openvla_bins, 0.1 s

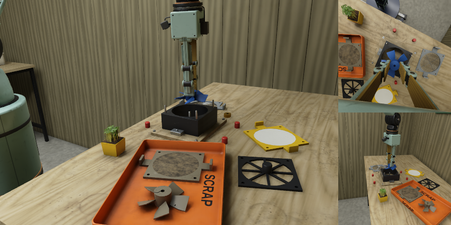R 72 -85 959, 6 93 36, 28 -36 89, 36. Base. Camera 408, -5 -94 -35

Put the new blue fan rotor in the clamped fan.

127 135 130 128 129 128 0 128 128 128
